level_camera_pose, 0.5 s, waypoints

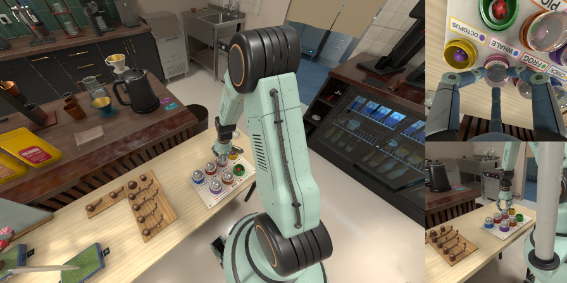R 52 686 439, 0 100 0, -86 0 -51, 41, tips 0 -27 146, 25 15 145, -25 15 145. Base. Camera 754, 0 78 62, 100 0 0
R513672360500600500414500449041t500500500i500500500m500500500 B500500500

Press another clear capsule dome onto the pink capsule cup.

R513671360500600500414500449026t500506498i491495498m506496499
